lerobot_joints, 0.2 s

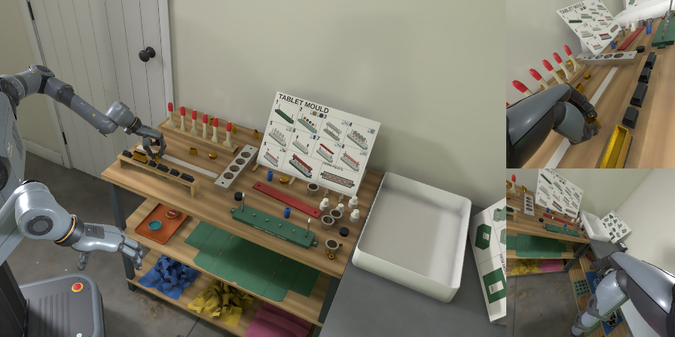R joints -28 65 66 130 88 -96 12, 355 -491 336, 0 0 -100, 100 0 0, 96, tips 17 -13 122, 29 106 123, 6 107 125, -18 107 121. L joints 24 71 -49 123 29 -54 81, 550 210 53, 4 -24 -97, -99 -15 0, 8, tips 17 -35 123, 25 -60 124, 6 -58 124, -13 -40 64. Torso joints 628. Base. Camera 414 -1166 1161, 28 71 -65, 95 -32 7
{"right_j1.pos": -27.7, "right_j2.pos": 65.3, "right_j3.pos": 66.5, "right_j4.pos": 129.9, "right_j5.pos": 88.3, "right_j6.pos": -95.9, "right_j7.pos": 12.5, "right_grip.pos": 100, "right_thumb_x.pos": 16.8, "right_thumb_y.pos": -12.7, "right_thumb_z.pos": 121.9, "right_index_x.pos": 29.1, "right_index_y.pos": 106.0, "right_index_z.pos": 123.5, "right_middle_x.pos": 5.6, "right_middle_y.pos": 107.0, "right_middle_z.pos": 124.6, "right_ring_x.pos": -18.0, "right_ring_y.pos": 106.8, "right_ring_z.pos": 121.1, "left_j1.pos": 24.0, "left_j2.pos": 71.1, "left_j3.pos": -48.6, "left_j4.pos": 123.0, "left_j5.pos": 29.4, "left_j6.pos": -54.1, "left_j7.pos": 80.8, "left_grip.pos": 8, "left_thumb_x.pos": 16.7, "left_thumb_y.pos": -35.0, "left_thumb_z.pos": 122.7, "left_index_x.pos": 24.7, "left_index_y.pos": -59.9, "left_index_z.pos": 124.4, "left_middle_x.pos": 5.6, "left_middle_y.pos": -58.3, "left_middle_z.pos": 124.2, "left_ring_x.pos": -13.1, "left_ring_y.pos": -40.0, "left_ring_z.pos": 64.0, "t1.pos": 628.4, "forward.pos": 0.0, "left.pos": 0.0, "turn_left.pos": 0.0}

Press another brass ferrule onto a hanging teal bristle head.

{"right_j1.pos": -27.7, "right_j2.pos": 65.3, "right_j3.pos": 66.4, "right_j4.pos": 129.8, "right_j5.pos": 88.3, "right_j6.pos": -95.9, "right_j7.pos": 12.4, "right_grip.pos": 100, "right_thumb_x.pos": 16.8, "right_thumb_y.pos": -12.7, "right_thumb_z.pos": 121.9, "right_index_x.pos": 29.1, "right_index_y.pos": 105.9, "right_index_z.pos": 123.5, "right_middle_x.pos": 5.6, "right_middle_y.pos": 107.0, "right_middle_z.pos": 124.6, "right_ring_x.pos": -18.0, "right_ring_y.pos": 106.8, "right_ring_z.pos": 121.1, "left_j1.pos": 27.3, "left_j2.pos": 69.1, "left_j3.pos": -46.2, "left_j4.pos": 129.4, "left_j5.pos": 28.5, "left_j6.pos": -69.2, "left_j7.pos": 90.4, "left_grip.pos": 0, "left_thumb_x.pos": 21.8, "left_thumb_y.pos": -69.4, "left_thumb_z.pos": 105.9, "left_index_x.pos": 23.7, "left_index_y.pos": -41.8, "left_index_z.pos": 116.5, "left_middle_x.pos": 5.6, "left_middle_y.pos": -39.3, "left_middle_z.pos": 114.2, "left_ring_x.pos": -13.1, "left_ring_y.pos": -40.0, "left_ring_z.pos": 61.7, "t1.pos": 628.3, "forward.pos": 0.2, "left.pos": 0.0, "turn_left.pos": 0.0}
